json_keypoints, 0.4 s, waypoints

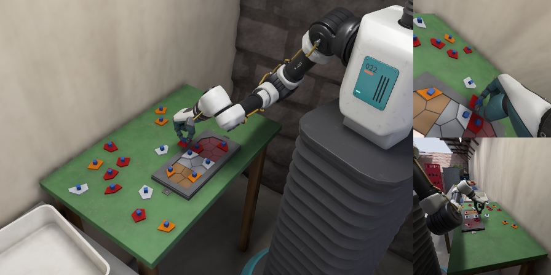R 307 -444 935, -2 -3 -100, 34 -94 2, 2, tips 15 34 124, 16 57 126, 7 45 65, -10 41 58, -22 41 52. Base. Camera 825 343 1726, -47 -61 -64, -81 59 3
{"arm": {"points": [310.2, -440.5, 1055.2, 303.8, -433.8, 935.1, 311.1, -454.4, 935.6], "thumb": [15.1, 34.0, 124.5], "index": [15.9, 57.0, 125.8], "middle": [6.8, 44.8, 64.7], "ring": [-9.7, 41.4, 57.7], "little": [-21.7, 41.5, 52.3]}, "base": [0.0, 0.0, 0.000]}

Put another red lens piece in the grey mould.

{"arm": {"points": [256.4, -370.1, 1053.8, 249.9, -364.0, 933.7, 256.6, -383.1, 934.1], "thumb": [15.9, 41.5, 122.5], "index": [16.7, 50.3, 123.0], "ring": [-9.8, 40.8, 58.2], "little": [-21.2, 40.6, 52.1]}, "base": [0.4, 0.0, 0.000]}
